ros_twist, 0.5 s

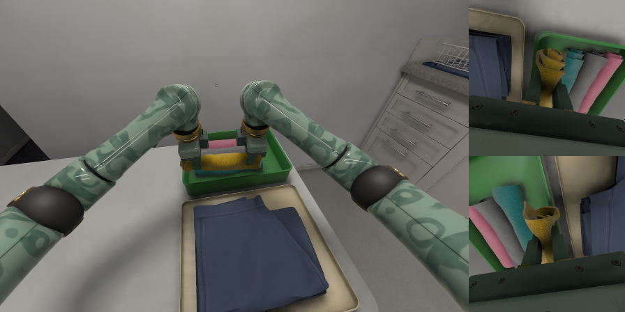R 598 -98 145, 17 3 -99, -99 -3 -17, 16. L 596 61 146, 18 -3 -98, 98 4 17, 17. Base. Head -6 42. Camera 194 -9 527, 74 -8 -67, -11 -99 0

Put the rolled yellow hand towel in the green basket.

right_twist: {linear: {x: 0.058, y: -0.048, z: -0.055}, angular: {x: 0.00, y: 0.24, z: 0.08}}
right_gripper: {position: 0.011}
left_twist: {linear: {x: 0.046, y: -0.048, z: -0.055}, angular: {x: -0.01, y: 0.26, z: 0.07}}
left_gripper: {position: 0.011}
cmd_vel: {linear: {x: 0.000, y: 0.000}, angular: {z: 0.000}}
head: {pan: 0.00, tilt: 0.00}
